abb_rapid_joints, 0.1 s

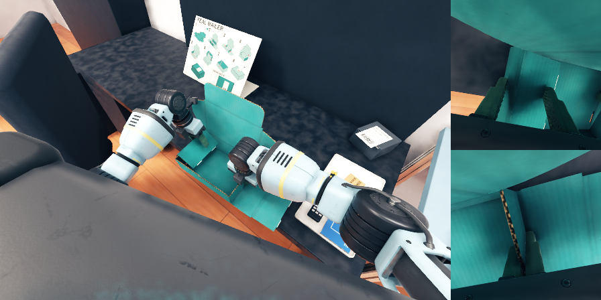R joints 77 -7 -92 60 54 -76 90, 472 77 757, 14 -4 -99, -30 -95 0, 3. L joints 46 23 -12 80 42 -94 -4, 544 287 812, 15 -29 -95, -27 -93 25, 51. Torso joints 473. Base. Head 21 53. Camera 134 26 1385, 56 22 -80, 36 -93 0
T_ROB_R: MoveAbsJ [77.0,-6.9,-92.2,59.5,53.7,-76.4,89.9], vmax, fine, tool0;
T_ROB_R: g_MoveTo 2.6;
T_ROB_L: MoveAbsJ [46.2,22.8,-12.3,80.2,42.4,-93.6,-4.4], vmax, fine, tool0;
T_ROB_L: g_MoveTo 51.4;
Set_torso [473.1];
Set_base [0.0,0.0,0.0];
Set_head [21.0,52.9];

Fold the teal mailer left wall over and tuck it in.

T_ROB_R: MoveAbsJ [76.0,-7.4,-92.8,57.3,53.5,-75.0,88.7], vmax, fine, tool0;
T_ROB_R: g_MoveTo 0.0;
T_ROB_L: MoveAbsJ [43.1,22.9,-15.1,83.8,35.5,-87.8,-2.8], vmax, fine, tool0;
T_ROB_L: g_MoveTo 48.4;
Set_torso [471.8];
Set_base [0.0,-0.1,0.0];
